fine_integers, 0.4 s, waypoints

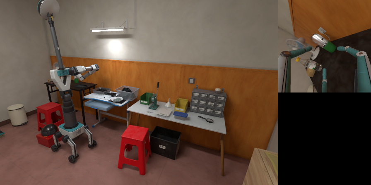R 602 -626 349, 84 -46 -29, -30 4 -95, 104, tips 0 -58 200, 50 29 199, -50 29 200. Base. Camera -1718 1040 933, 48 -82 -32, -86 -50 1
60175,-62561,34895,-11941,17903,-14214,10379,0,-5844,19986,5045,2937,19946,-5047,2873,19956,0,0,0

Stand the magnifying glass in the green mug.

55568,-60618,33895,-4376,22744,-9373,10431,0,-5867,19985,5076,2957,19946,-5083,2873,19954,55,12,7
